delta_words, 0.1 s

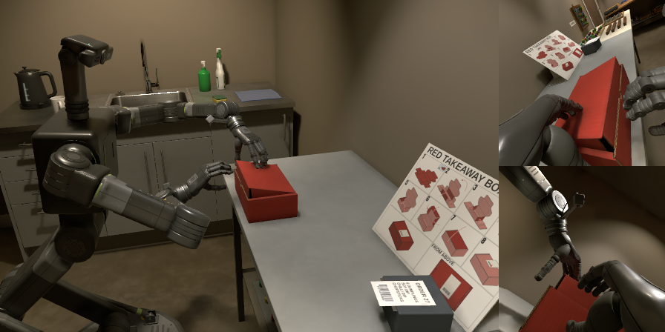R -104 599 1272, 87 31 37, 29 -95 12, 51, tips 14 14 125, 21 79 125, 4 82 126, -12 81 122, -27 81 109. L -24 576 1333, 5 97 -25, -69 21 69, 96, tips 15 12 123, 23 -104 125, 4 -106 125, -13 -106 121, -28 -104 102. Base. Camera 1530, -1 40 92, 100 3 0

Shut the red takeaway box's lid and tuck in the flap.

R left 14 up 4 near 34 tipnear 1 cw 2 tipleft 2 close 9t501504499i500498500m500496499r500498499l500499500 L left 2 down 14 tipaway 3 tipright 2t500500500i501503501m499500500r500500500l500500500 B500500500
